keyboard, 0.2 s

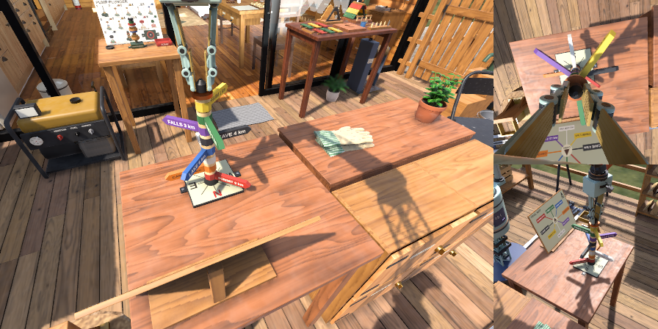R -108 245 576, 0 100 0, 99 0 11, 26. Base. Camera 617, 2 68 74, 100 -3 0

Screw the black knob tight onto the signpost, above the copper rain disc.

> e5 x26
